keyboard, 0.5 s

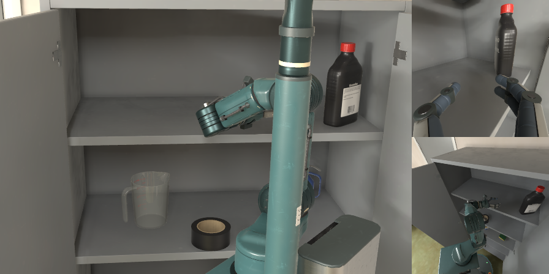R 179 365 1376, 69 1 72, 72 -2 -69, 49, tips 0 -36 122, 10 28 124, -10 27 123. Camera 786, 1 32 95, 100 -2 0

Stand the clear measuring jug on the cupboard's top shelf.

> a104 f29 s49 k2 q13 x19 thumb 0 7 0 middle 0 -1 0
